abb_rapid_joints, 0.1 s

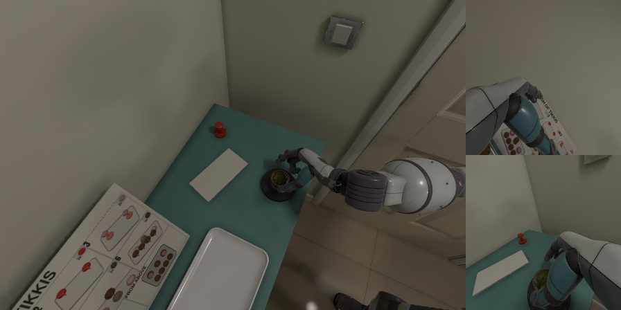R joints 11 33 -25 122 -13 -78 115, 616 -239 77, 61 30 -73, 44 -90 0, 51, tips 22 9 153, 22 107 155, 9 54 93. L joints -4 56 -2 102 38 16 103, 640 441 251, 60 -79 11, -78 -61 -14, 119, tips 21 13 152, 30 -130 154, 6 -130 154. Torso joints 568. Base. Camera 578 120 767, 26 -44 -86, -89 -45 -4
T_ROB_R: MoveAbsJ [10.8,32.6,-25.0,121.6,-13.0,-77.7,114.7], vmax, fine, tool0;
T_ROB_R: g_MoveTo 50.9;
T_ROB_R: Set_thumb [21.8,9.3,153.5];
T_ROB_R: Set_index [21.5,106.8,154.7];
T_ROB_R: Set_middle [8.7,54.3,92.5];
T_ROB_L: MoveAbsJ [-4.2,55.6,-2.3,102.4,38.5,15.9,102.6], vmax, fine, tool0;
T_ROB_L: g_MoveTo 119.0;
T_ROB_L: Set_thumb [21.4,13.5,151.9];
T_ROB_L: Set_index [29.9,-129.6,153.6];
T_ROB_L: Set_middle [5.8,-130.1,154.5];
Set_torso [568.0];
Set_base [0.0,0.0,0.0];

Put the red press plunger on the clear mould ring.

T_ROB_R: MoveAbsJ [15.4,32.1,-24.4,119.3,-10.6,-80.1,113.3], vmax, fine, tool0;
T_ROB_R: g_MoveTo 50.8;
T_ROB_R: Set_thumb [21.9,8.9,153.5];
T_ROB_R: Set_index [21.6,107.1,154.6];
T_ROB_R: Set_middle [8.7,54.2,92.8];
T_ROB_L: MoveAbsJ [-4.0,55.6,-2.5,102.2,38.4,15.9,102.6], vmax, fine, tool0;
Set_base [-0.1,-0.2,0.0];
